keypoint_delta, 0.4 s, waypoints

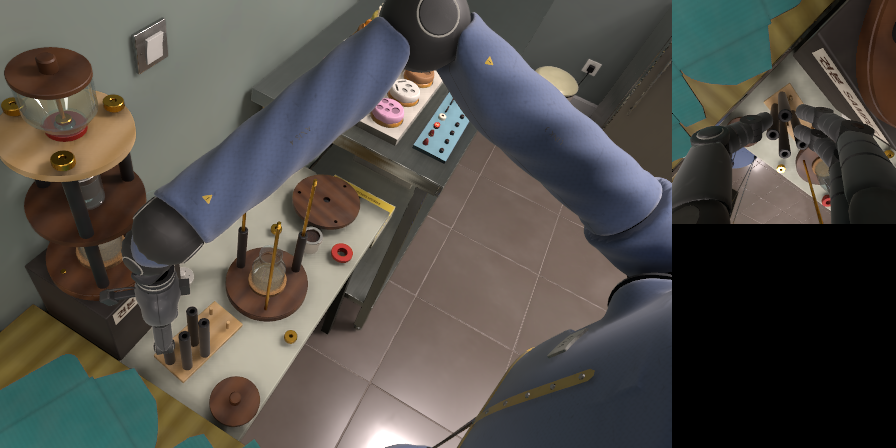R -155 895 438, -1 100 5, -25 -5 97, 29, tips 0 -26 177, 15 25 178, -15 25 178. Camera 1816, 14 77 62, 98 -18 0

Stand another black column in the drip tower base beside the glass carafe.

R500529500500500495498500504t500499500i500500500m500500500
